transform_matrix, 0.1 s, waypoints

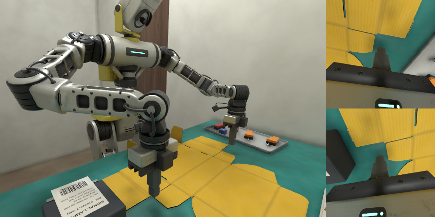R 489 -221 850, 0 2 -100, -2 100 2, 0. L 481 217 848, 0 -1 -100, -1 100 -1, 0. Base. Camera 752 -455 1129, -70 68 -22, 69 72 3
right matrix: -1.000 -0.019 0.000 0.489 -0.019 1.000 0.019 -0.221 0.000 0.019 -1.000 0.850; gripper: 0.000
left matrix: -1.000 -0.009 -0.005 0.481 -0.009 1.000 -0.013 0.217 0.005 -0.013 -1.000 0.848; gripper: 0.000
base: 0.000 0.000 0.000

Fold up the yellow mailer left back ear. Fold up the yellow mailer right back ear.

right matrix: -1.000 -0.018 0.001 0.488 -0.018 1.000 0.019 -0.219 -0.001 0.019 -1.000 0.821
left matrix: -1.000 -0.010 -0.004 0.481 -0.010 1.000 -0.013 0.214 0.004 -0.013 -1.000 0.820
